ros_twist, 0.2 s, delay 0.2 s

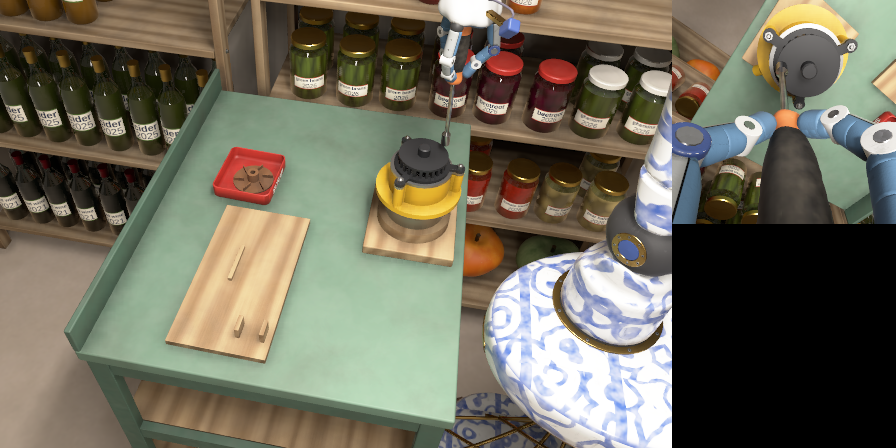R 333 -258 348, 0 1 -100, 99 12 0, 18, tips 0 -14 145, 15 10 145, -17 8 146. Base. Camera 386 595 879, 10 -67 -73, -98 -18 3

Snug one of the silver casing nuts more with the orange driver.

twist: {linear: {x: -0.072, y: 0.041, z: -0.003}, angular: {x: 0.05, y: -0.11, z: 2.07}}
gripper: {position: 0.004}
thumb: {thumb_x: 0.000, thumb_y: 0.000, thumb_z: 0.000}
index: {index_x: 0.007, index_y: -0.002, index_z: 0.001}
middle: {middle_x: 0.000, middle_y: 0.000, middle_z: 0.000}
cmd_vel: {linear: {x: 0.000, y: 0.000}, angular: {z: 0.00}}
